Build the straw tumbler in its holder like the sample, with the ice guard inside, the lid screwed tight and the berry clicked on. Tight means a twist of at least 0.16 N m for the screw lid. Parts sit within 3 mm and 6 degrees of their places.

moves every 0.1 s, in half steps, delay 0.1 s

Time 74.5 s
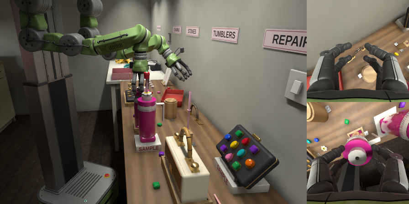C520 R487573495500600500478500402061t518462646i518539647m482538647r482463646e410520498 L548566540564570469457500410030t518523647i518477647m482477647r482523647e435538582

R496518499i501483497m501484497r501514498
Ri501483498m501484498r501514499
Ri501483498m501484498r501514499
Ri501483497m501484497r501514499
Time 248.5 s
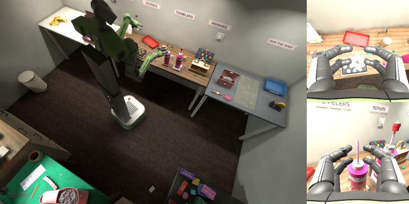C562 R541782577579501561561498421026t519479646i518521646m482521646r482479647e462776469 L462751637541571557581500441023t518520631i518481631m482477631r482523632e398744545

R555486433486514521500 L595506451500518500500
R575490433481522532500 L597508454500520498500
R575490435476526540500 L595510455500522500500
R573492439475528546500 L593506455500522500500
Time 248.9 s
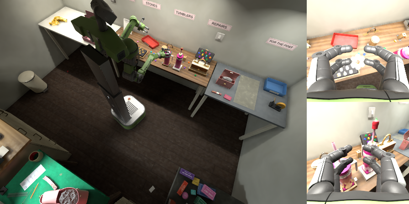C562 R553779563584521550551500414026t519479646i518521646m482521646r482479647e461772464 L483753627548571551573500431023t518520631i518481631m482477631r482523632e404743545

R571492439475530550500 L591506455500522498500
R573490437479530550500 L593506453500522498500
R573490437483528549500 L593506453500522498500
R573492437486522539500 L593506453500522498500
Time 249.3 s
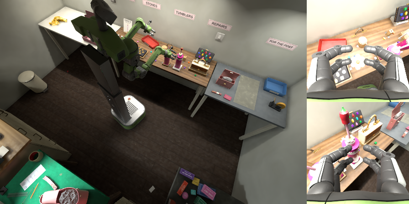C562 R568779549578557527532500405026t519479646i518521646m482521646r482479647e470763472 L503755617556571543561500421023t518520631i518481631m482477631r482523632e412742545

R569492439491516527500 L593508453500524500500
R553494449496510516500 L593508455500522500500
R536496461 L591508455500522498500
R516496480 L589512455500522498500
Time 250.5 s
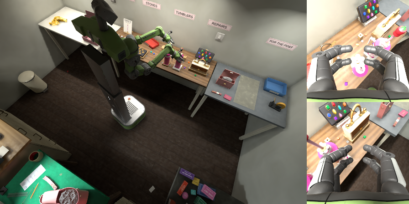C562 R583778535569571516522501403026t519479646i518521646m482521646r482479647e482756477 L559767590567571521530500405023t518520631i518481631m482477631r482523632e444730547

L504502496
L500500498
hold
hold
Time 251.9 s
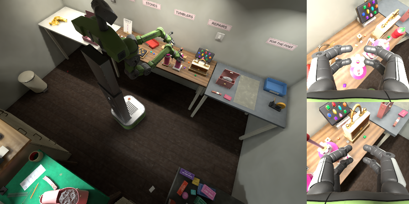C562 R582778536569571516523501403026t519479646i518521646m482521646r482479647e482756477 L560767588567571521530500405023t518520631i518481631m482477631r482523632e446729546

L469500487
L465506484e475528491
L473506487e481522494
L481506492e488514497
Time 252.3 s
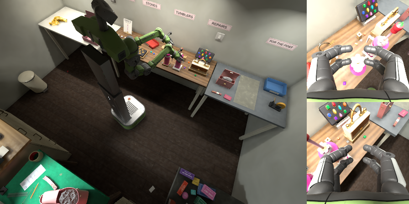C562 R582778536569571516523501403026t519479646i518521646m482521646r482479647e482756477 L556768587568571521530500405023t518520631i518481631m482477631r482523632e442733544

L488504495e494506499
L492502497e498502502
Le500500502
hold
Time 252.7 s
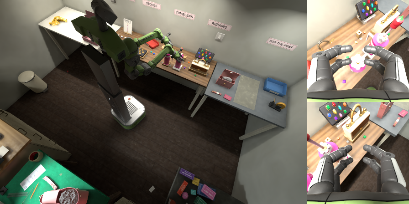C562 R582778536569571516523501403026t519479646i518521646m482521646r482479647e482756477 L554769585567571521530500405023t518520631i518481631m482477631r482523632e440735543

hold
L496504500
L496510498
L496512498
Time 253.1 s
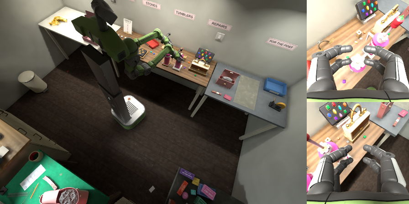C562 R582778536569571516523501403026t519479646i518521646m482521646r482479647e482756477 L554770585568571521530500405023t518520631i518481631m482477631r482523632e440736543

L496510500
hold
L496500500
hold
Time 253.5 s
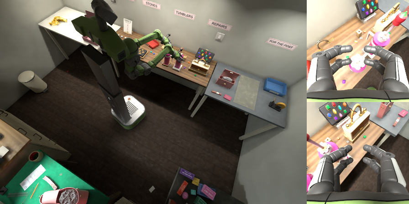C562 R582778536569571516523501403026t519479646i518521646m482521646r482479647e482756477 L554772585567571521530500405023t518520631i518481631m482477631r482523632e440736543

hold
hold
L496512500
L496530500
L496550500
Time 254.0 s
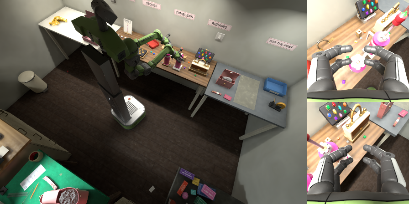C562 R582778536569571516523501403026t519479646i518521646m482521646r482479647e482756477 L553773585567571521530500405023t518520631i518481631m482477631r482523632e439737543

L496560500
L496560500
L496552500
L496536500
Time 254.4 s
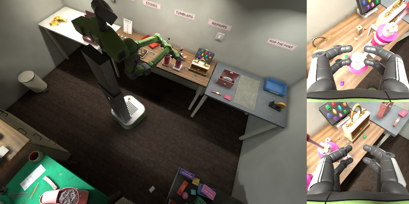C562 R582778536569571516523501403026t519479646i518521646m482521646r482479647e482756477 L553785585567571521530500405023t518520631i518481631m482477631r482523632e439741543

L496520500
L496506500500500500500
hold
hold
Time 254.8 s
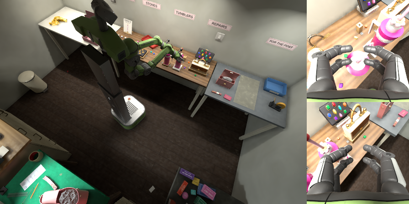C562 R582778536569571516523501403026t519479646i518521646m482521646r482479647e482756477 L553790585567571521530500405023t518520631i518481631m482477631r482523632e439742543

hold
Lt500506500i500493500m500524482r500476482
Lt500512502i500487500m500518485r500482485
Lt500514504i500486504m500515491r500484491
Lm500514494r500486493
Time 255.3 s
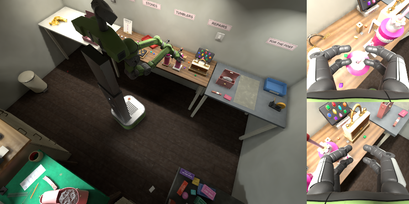C562 R582778536569571516523501403026t519479646i518521646m482521646r482479647e482756477 L553790585567571521530500405034t518526631i518475631m482477630r482524630e439742543

Li500495503m500512497r500487496
Lm500510498r500489498
L498500500m500508499r500491499
Lm500506500r500493500
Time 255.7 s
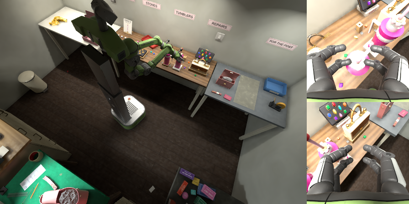C562 R582778536569571516523501403026t519479646i518521646m482521646r482479647e482756477 L553790585567571521530500405053t518535635i518466635m482477630r482523630e439742543

Lt500499499m500504500r500496500
Lm500502501r500498500
Lm500499501r500501501
Lm500497502r500503502
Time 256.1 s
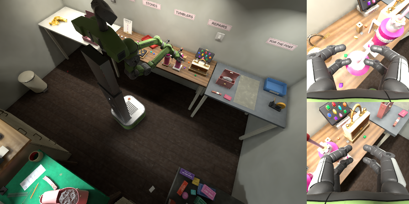C562 R582778536569571516523501403026t519479646i518521646m482521646r482479647e482756477 L553790585567571521530500405053t518534634i518466635m482477632r482523632e439742543

Lm500495502r500505502
Lm500494502r500506502
Lm500492501r500508501
Lr500507501
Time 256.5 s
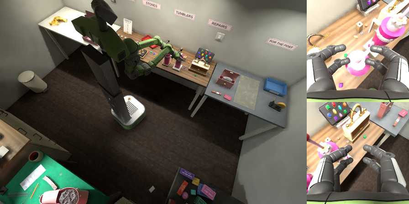C562 R582778536569571516523501403026t519479646i518521646m482521646r482479647e482756477 L553791585567571521530500405053t518534634i518466635m482472634r482527634e439742543

Lm500495500r500505500
Lr500503500
hold
Lt500501501
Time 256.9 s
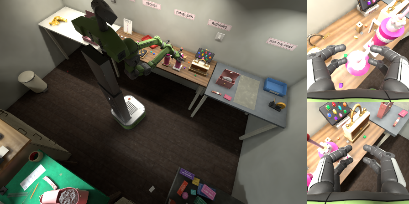C562 R582778536569571516523501403026t519479646i518521646m482521646r482479647e482756477 L553790585567571521530500405053t518534634i518466635m482465634r482535634e439742543

hold
R486500501498496504500t500494500i500506500m500506500r500494500 L490488497
R466504501493488511500t500492500i500508500m500508500r500492500 L482472494
R446506500488482517500 L467464489
R432510501486478523500 L449462485
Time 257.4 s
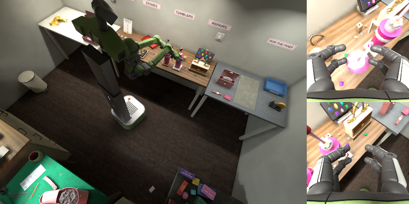C562 R578779536564575518528499404037t519473647i518526646m482526646r482474647e482755477 L552787585567571521530500405053t518535635i518466635m482465634r482535634e438742543

R427510503483476524500 L433464485
R425512502483476526500 L425464490500500498500
R425514502483474526500 L416466497500500496500
R427512503485474527500 L407466505500500496500e427530485
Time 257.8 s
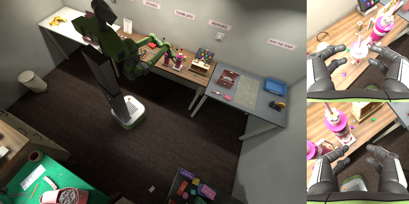C562 R562782537546587518545495411041t519471646i518528646m482529646r482471647e479753476 L538779582568570522530500405053t518535635i518466635m482465634r482535634e426747539

R429514503483476526500 L401464508502500496500
R429512503483476526500 L398464510503500494500
R427514505483476528500 L402466510503498494500
R427514503485474529500 L407466509503498494500
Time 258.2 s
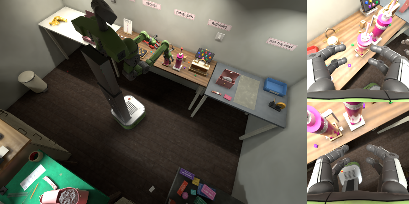C562 R547785538526595514561495421041t519471646i518528646m482529646r482471647e478749476 L517772584571567523530500405053t518535635i518466635m482465634r482535634e410752535

R433512503485476525500 L419472506
R443510502488480521500 L437478504500500498500
R462506502490488515500 L461486504500500498500
R482504500
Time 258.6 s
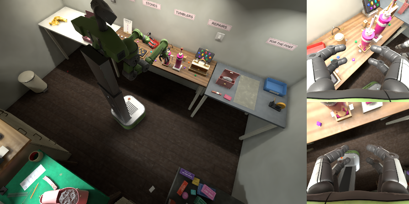C562 R533788539508599508574499432042t519471646i518528646m482529646r482471647e478745478 L502766586573564524531500405053t518535635i518466635m482465634r482535634e398754531

R494500499500498502500
hold
R500498498
L496498498
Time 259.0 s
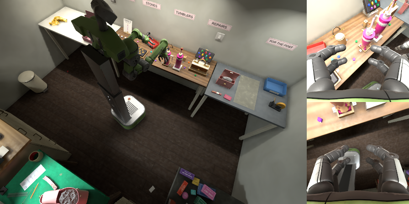C562 R532789539506600507575500433042t519471646i518528646m482529646r482471647e478744479 L502766586573564524531500405053t518535635i518466635m482465634r482535634e397754530

hold
R500500498
hold
hold
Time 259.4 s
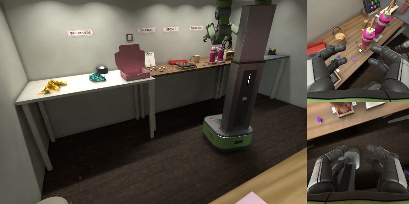C525 R734567804498600509598500521042t519471646i518528646m482529646r482471647e751523725 L678545807524564573595500469053t518535635i518466635m482465634r482535634e661532689

R501498497
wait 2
B501501503
B502503508
B503505515
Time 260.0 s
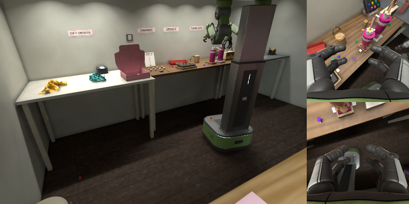C525 R734567804498600509598500521042t519471646i518528646m482529646r482471647e750523725 L677545807524564573595500469053t518535635i518466635m482465634r482535634e661532689

B505506521
B506508527
B508510532
B509512538
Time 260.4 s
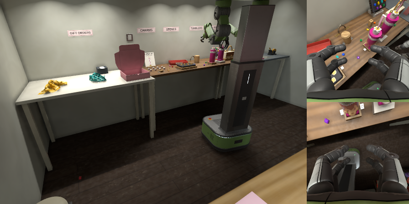C525 R721567807497600508596500528042t519471646i518528646m482529646r482471647e741523730 L664545806518564574597500476053t518535635i518466635m482465634r482535634e654532687

B510514544
B511515549
B512517554
B513519559
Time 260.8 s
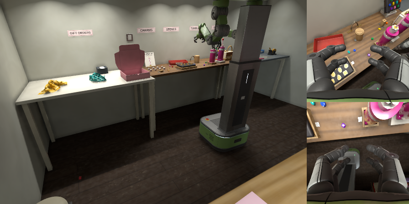C525 R699567809496600508592500538042t519471646i518528646m482529646r482471647e729523735 L642545802510564576599500487053t518535635i518466635m482465634r482535634e647532683

B514520563
B515521567
B515522571
B516524574
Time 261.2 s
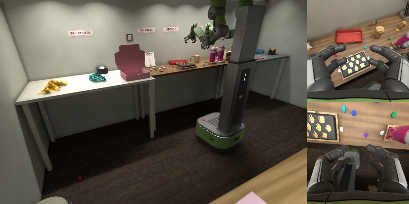C525 R663567808495600507584500555042t519471646i518528646m482529646r482471647e706523740 L609545791496564576600500505053t518535635i518466635m482465634r482535634e635532675

B517525577
B517526580
B517527583
B518527585
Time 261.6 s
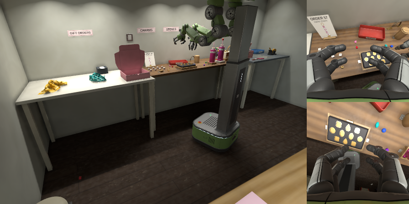C525 R614567795493600506567500574042t519471646i518528646m482529646r482471647e669523740 L566545764476564573595500531053t518535635i518466635m482465634r482535634e620532657

B519527586
B519528587
B519528587
B518528588
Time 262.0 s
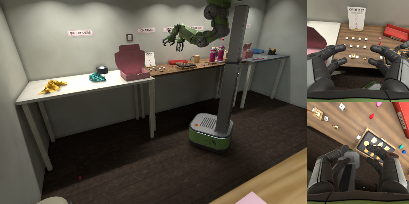C525 R570567770492600504546500589042t519471646i518528646m482529646r482471647e638523731 L532545729459564565584500554053t518535635i518466635m482465634r482535634e611532638

B518528588
B519528587
B519528585
B518527584
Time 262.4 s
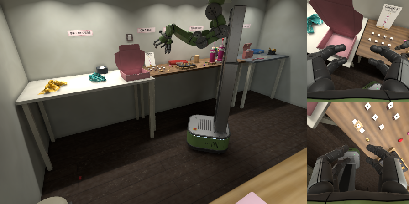C525 R538567740491600502525500597042t519471646i518528646m482529646r482471647e616523719 L510545690445564554570500571053t518535635i518466635m482465634r482535634e608532623

B517526582
B517525580
B517525577
B516524574
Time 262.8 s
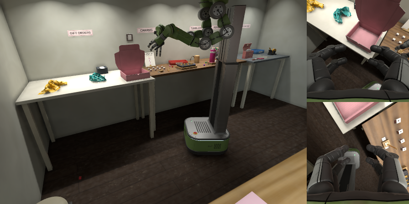C525 R510567695491600500498500600042t519471646i518528646m482529646r482471647e588523693 L496545639433564537548500588053t518535635i518466635m482465634r482535634e609532599

B515523570
B514521566
B514519562
B513518558
